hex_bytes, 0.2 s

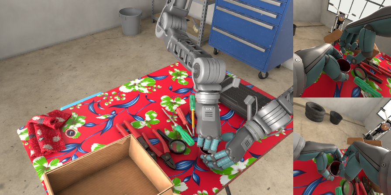R 185 585 495, 5 100 6, -9 6 -99, 4, tips 17 33 106, 18 61 108, 6 43 72, -10 40 64. L 186 623 504, -77 59 24, 30 0 95, 44, tips 15 -15 124, 20 -72 125, 4 -75 125, -13 -71 122. Base. Camera 658, 0 63 77, 100 0 0

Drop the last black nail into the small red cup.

7ED7EE7A488F80E7ECF4380080080080080080080A7F3805800800800800800800800800800B21800800800800800800800800800800800800800800800
